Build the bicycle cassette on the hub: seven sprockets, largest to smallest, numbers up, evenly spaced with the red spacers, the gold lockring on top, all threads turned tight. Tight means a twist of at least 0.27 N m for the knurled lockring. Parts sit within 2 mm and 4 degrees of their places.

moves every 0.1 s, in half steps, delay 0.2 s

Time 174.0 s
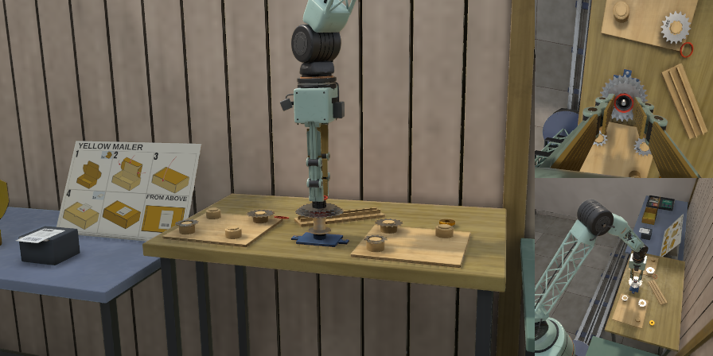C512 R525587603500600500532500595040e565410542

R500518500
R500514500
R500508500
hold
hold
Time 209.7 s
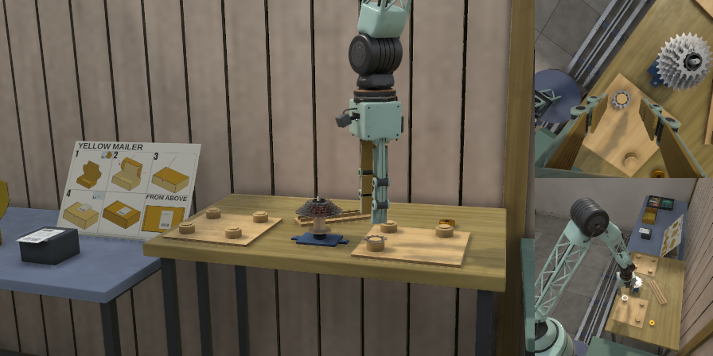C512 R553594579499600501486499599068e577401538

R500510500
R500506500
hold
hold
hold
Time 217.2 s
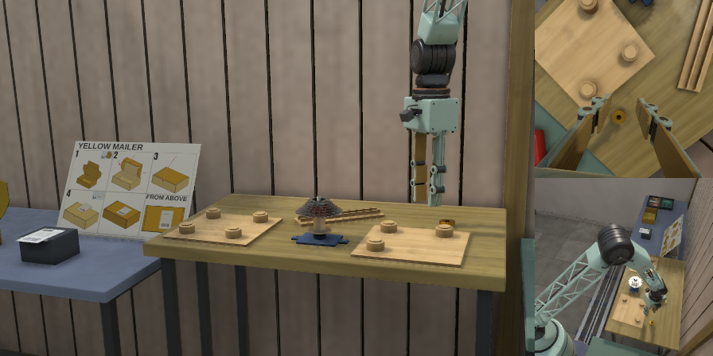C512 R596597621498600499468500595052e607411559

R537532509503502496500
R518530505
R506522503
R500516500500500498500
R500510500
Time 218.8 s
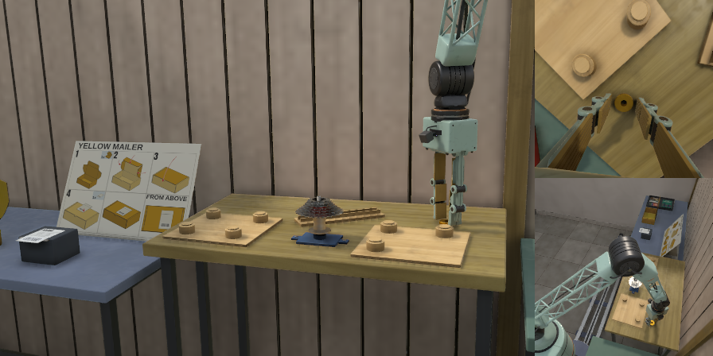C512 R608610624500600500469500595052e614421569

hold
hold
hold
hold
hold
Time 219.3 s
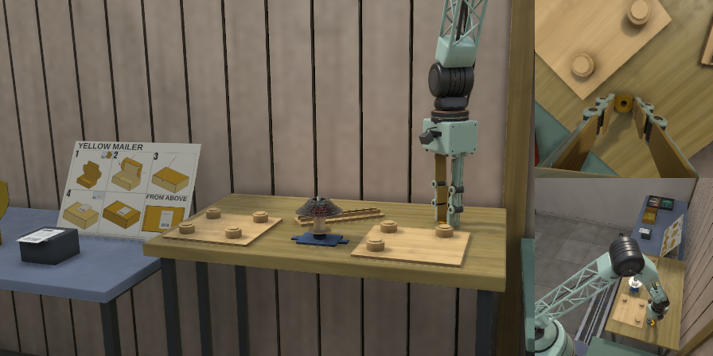C512 R608610624500600500469500595039e614421569

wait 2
R498488500
R494474499500498500500
R479458493500488500500
R463454491500478500500
R449460487500470500500
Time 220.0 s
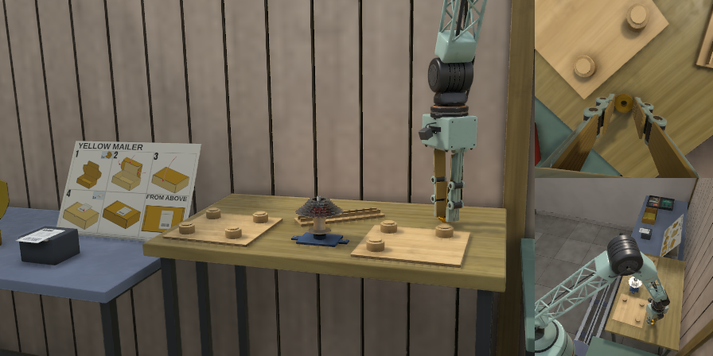C512 R607606623500600500468500595038e614419568

R441474486498466500500
R438482485498464500500
R438482485498464500500
R439482485500464502500
R438482485500466502500
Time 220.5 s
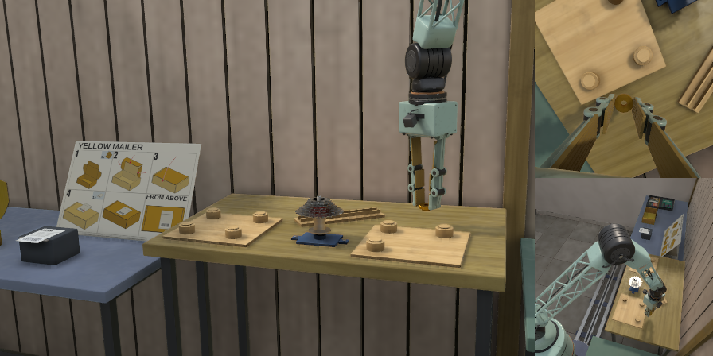C512 R592598620501600500441500581038e605413560

R438482483500466502500
R438480483498464502500
R439480485498464502500
R439482485498464502500
R439482485500466502500
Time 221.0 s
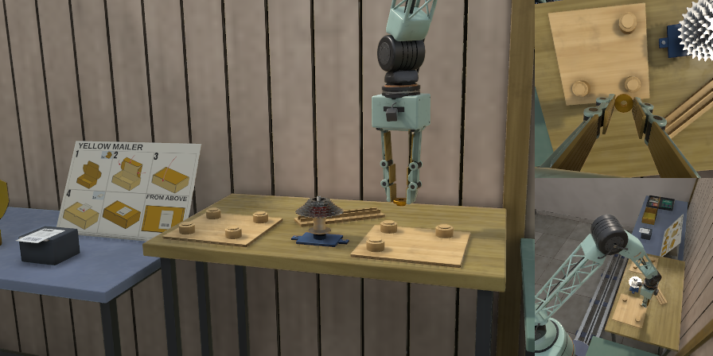C512 R575593616501600500417501556038e594409555

R438482485500466502500
R438480485500464502500
R437482487500464502500
R439482485498466502500
R440482483498466502500
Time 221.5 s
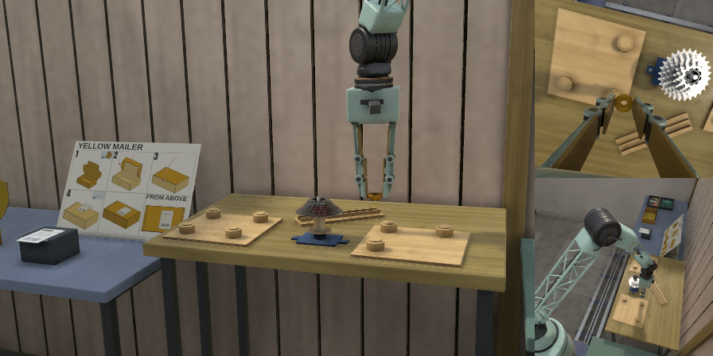C512 R556587611501600501402501522038e583407547

R438480485499464504500
R439480485500464502500
R439482485500464502500
R439484485500466502500
R441482486498468502500
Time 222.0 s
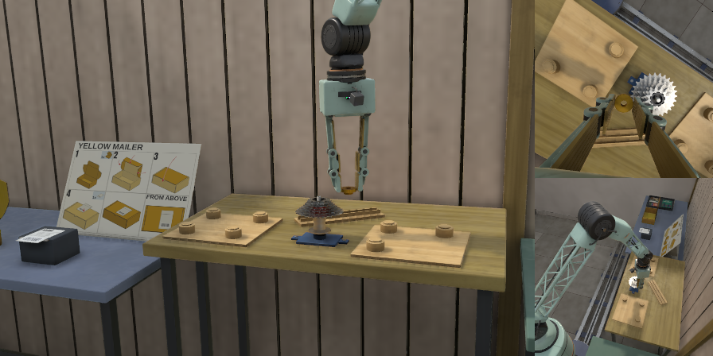C512 R540582607501600500401501488038e575405542

R445484486498470502500
R455490489500474502500
R465496493500480502500
R479506495500488502500
R490516497500494502500
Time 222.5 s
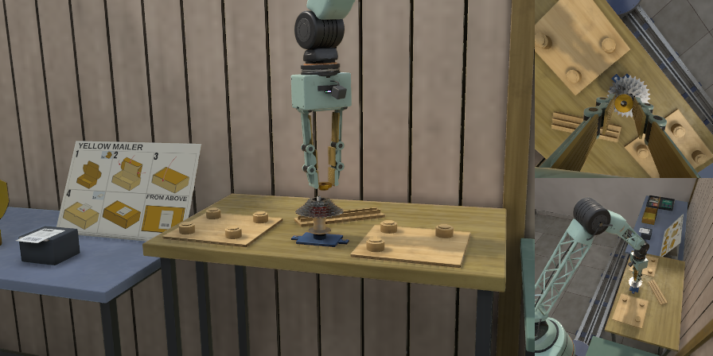C512 R527578604501600500407501464038e569405538

R498514500
R500506500
hold
hold
hold
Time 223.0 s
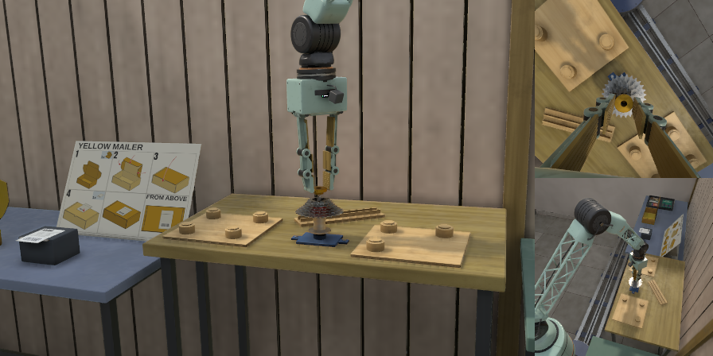C512 R525581603500600500408500460038e567407539

R500508500
R500514500
R500518500
R500516500
R500514500
R500510500
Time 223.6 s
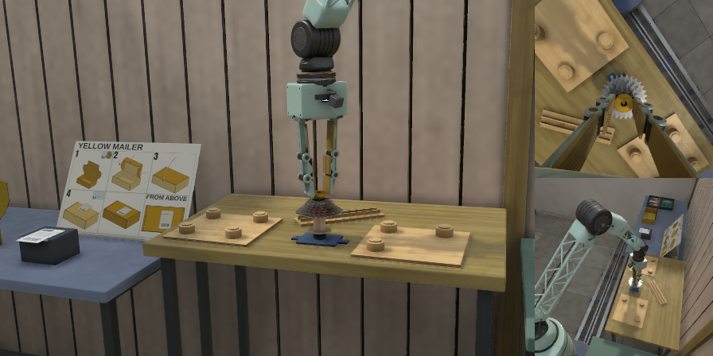C512 R525584603500600500408500460038e566408540

hold
hold
R500504500500534500500
R500504500500568500500
R500504500500580500500
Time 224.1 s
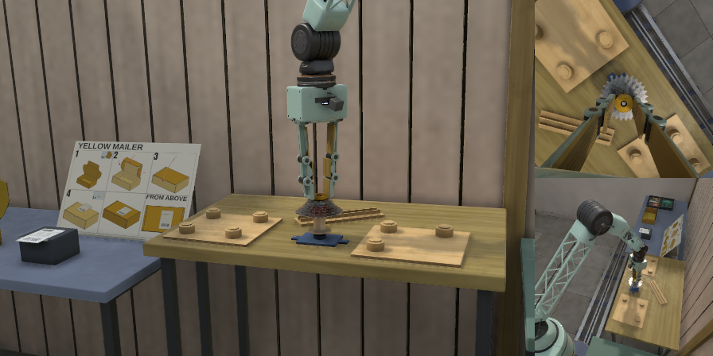C512 R525585603500600500405500469038e565409541

R500504500500580500500
R500504500500582500500
R500504500500582500500
R500504500500580500500
R500504500500580500500
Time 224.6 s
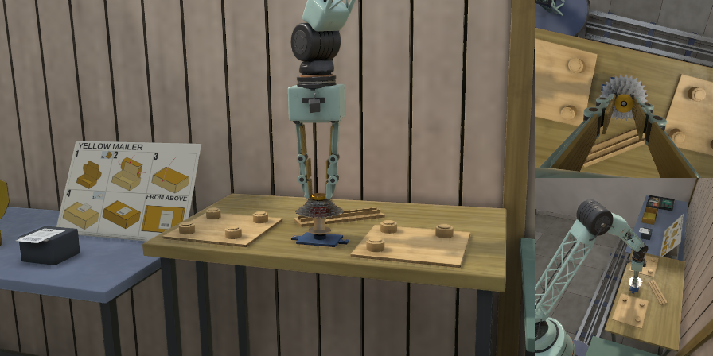C512 R525585603500600500407500537038e566409541

R500504500500582500500
R500504500500582500500
R500504500500580500500
R500504500500582500500
R500504500500582500500
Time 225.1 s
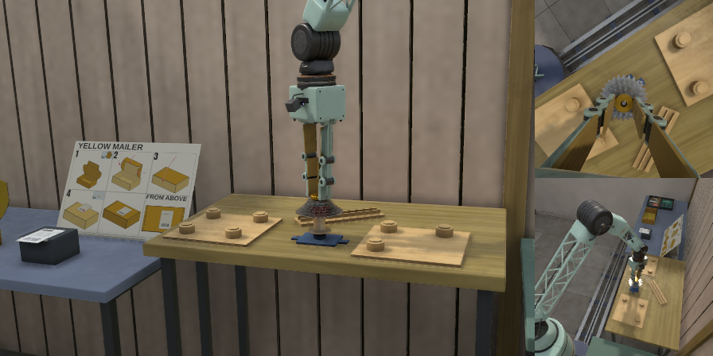C512 R525585603500600500465500593038e566409541

R500504500500582500500
R500504500500582500500
R500502500500580500500
R500502500500580500500
R500502500500582500500
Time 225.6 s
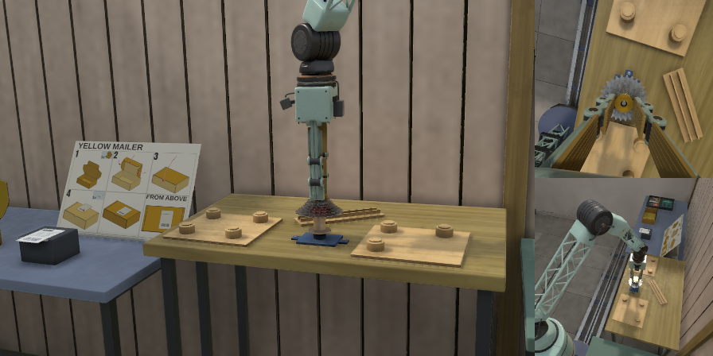C512 R525585603500600500532500595038e566409541

R500502500500582500500
R500502500500582500500
R500502500500580500500
R500502500500580500500
R500502500500582500500
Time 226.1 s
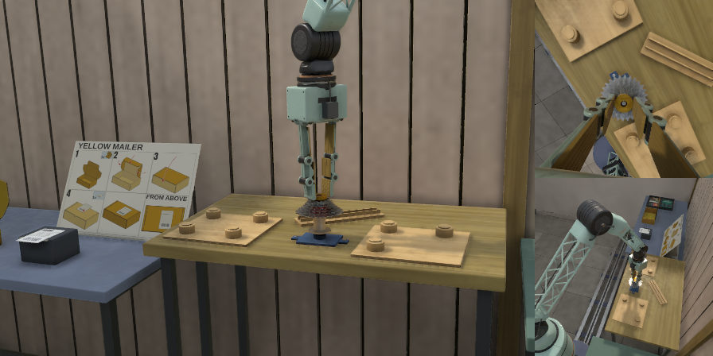C512 R525585603500600500589500546038e566409541

R500502500500582500500
R500502500500582500500
R500502500500582500500
R500502500500580500500
R500502500500580500500
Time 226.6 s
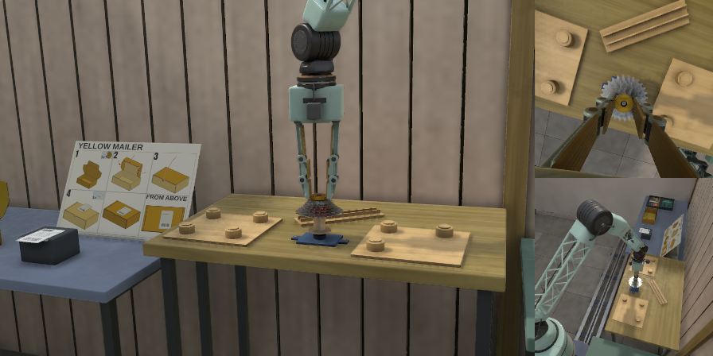C512 R525585603500600500593500464038e566409541

R500502500500582500500
R500502500500582500500
R500502500500580500500
R500502500500580500500
R500502500500582500500
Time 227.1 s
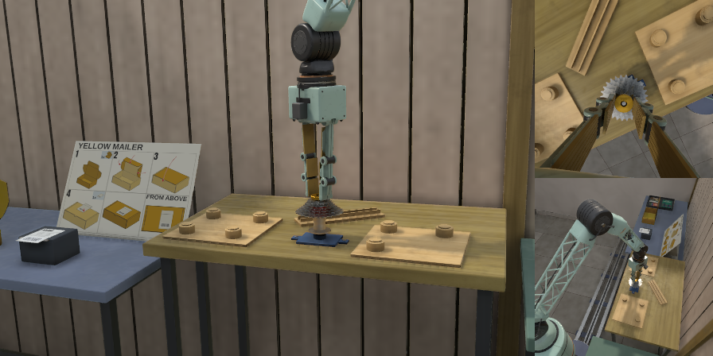C512 R525585603500600500543500410038e565409541

R500502500500582500500
R500502500500582500500
R500502500500582500500
R500502500500580500500
R500502500500580500500
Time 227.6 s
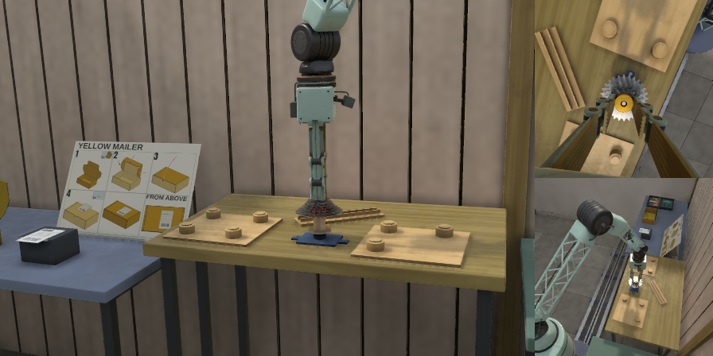C512 R525585603500600500468500405038e565409541

R500502500500576500500
R500502500500548500500
hold
hold
hold
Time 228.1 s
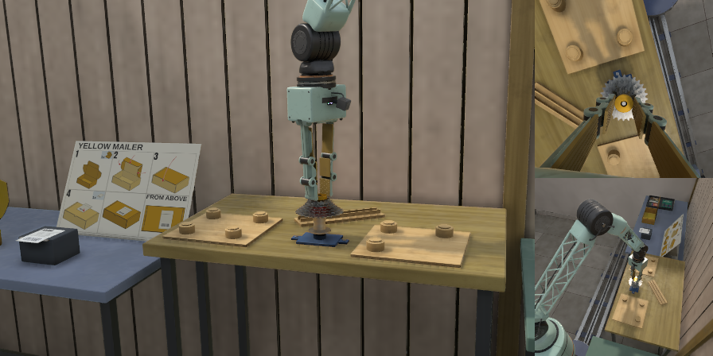C512 R525585603500600500426500433038e565409541

R500502500500502500510
R500502500500502500508
R500502500500500500500
hold
hold
hold
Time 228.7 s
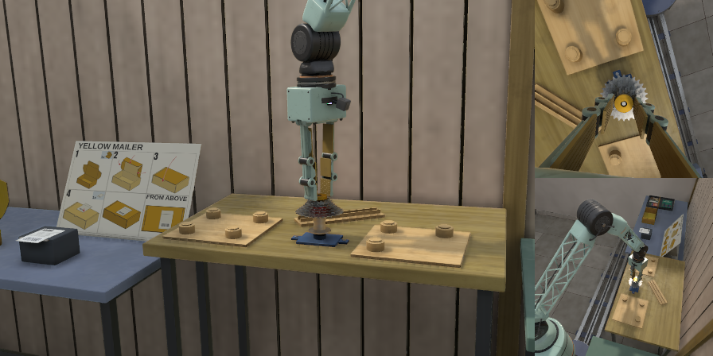C512 R525586603500600500425500433046e565410541

R500500500500482500500
R500500500500448500500
R500500500500426500500
R500500500500418500500
R500500500500418500500
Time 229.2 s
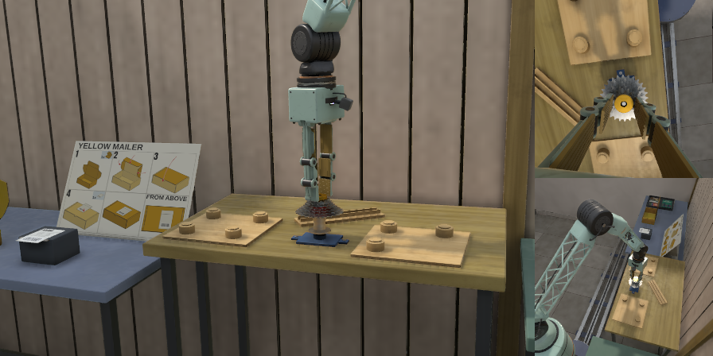C512 R525586603500600500445500417046e565409541

R500500500500418500500
R500500500500420500500
R500500500500420500500
R500500500500418500500
R500500500500418500500
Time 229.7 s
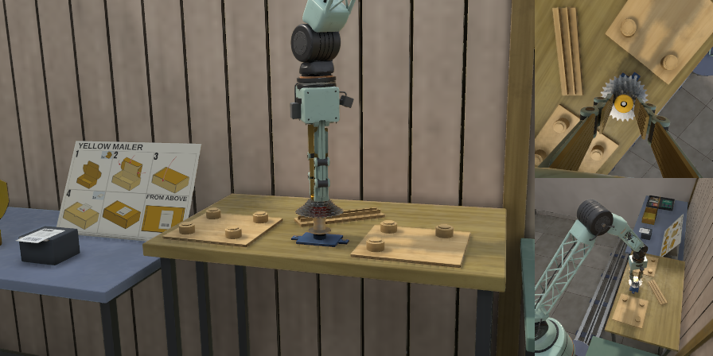C512 R525586603500600500526500404046e565409541

R500500500500418500500
R500500500500420500500
R500500500500420500500
R500500500500420500500
R500500500500418500500
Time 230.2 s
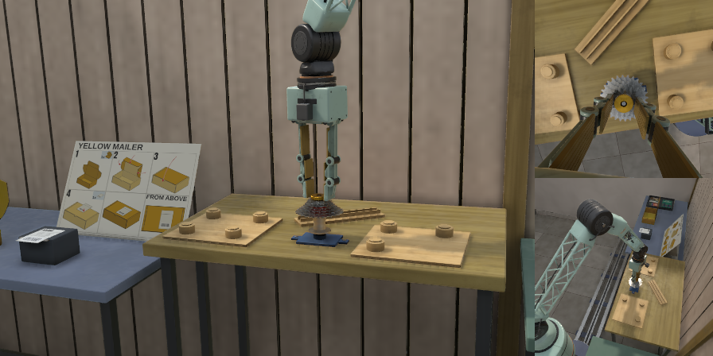C512 R525586603500600500582500443046e565409541

R500500500500418500500
R500500500500418500500
R500500500500420500500
R500500500500420500500
R500500500500420500500
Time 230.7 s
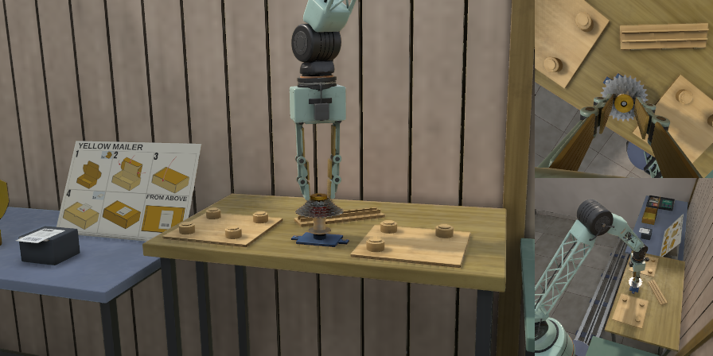C512 R525586603500600500598500517046e566409541

R500500500500420500500
R500500500500418500500
R500500500500418500500
R500500500500420500500
R500500500500420500500
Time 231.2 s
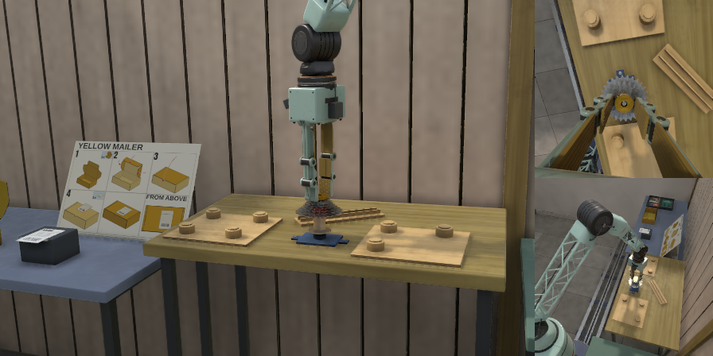C512 R525586603500600500558500581046e566409541

R500500500500418500500
R500500500502418500500
R500500500502420500500
R500500500500420500500
R500500502500420500500
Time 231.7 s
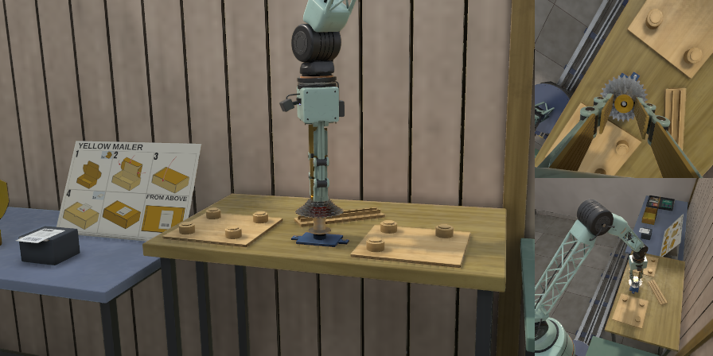C512 R525586603500600500485500599046e566409541

R500500500500418500500
R500500498500418500500
R500500500500420500500
R500500500500420500500
R500500500500418500500
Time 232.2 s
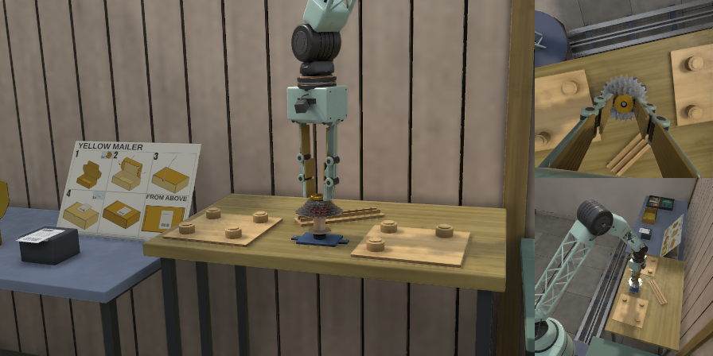C512 R525586603500600500420500560046e566409541

R500500500500418500500
R500500500500420500500
R500500500500420500500
R500500500500444500500
R500500500500476500500
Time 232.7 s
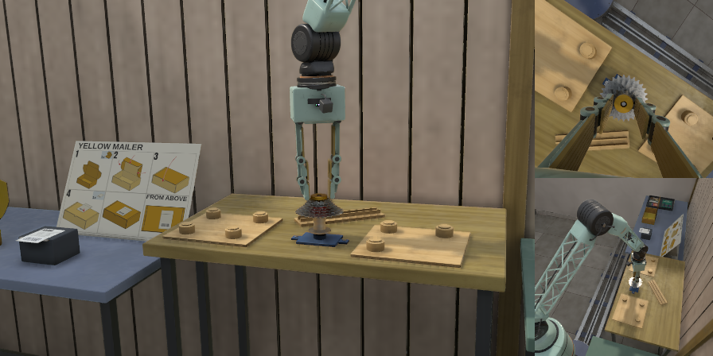C512 R525586603500600500401500487046e565409541

hold
R500500500500502500482
hold
hold
hold
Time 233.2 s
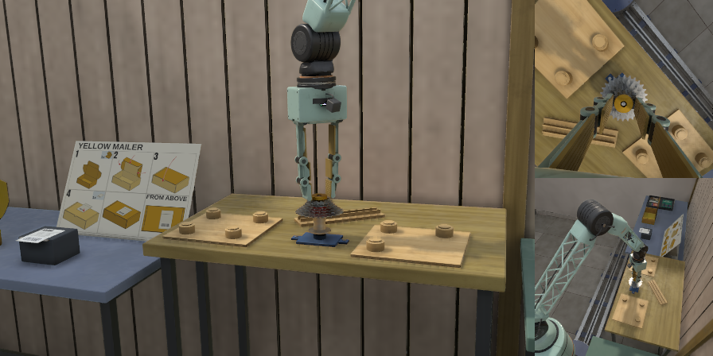C512 R525586603500600500405500469045e565410541

R500500500
R500500500500524500500
R500500500500558500500
R500500500500578500500
R500500500500582500500
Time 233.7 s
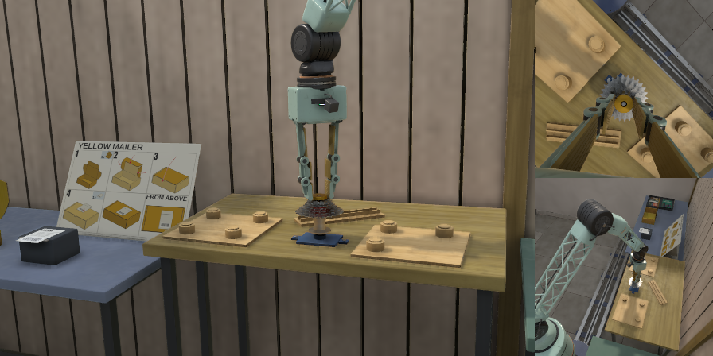C512 R525586603500600500402500482038e565410541

R500500500500580500500
R500500500500580500500
R500500500500582500500
R500500500500582500500
R500500500500580500500
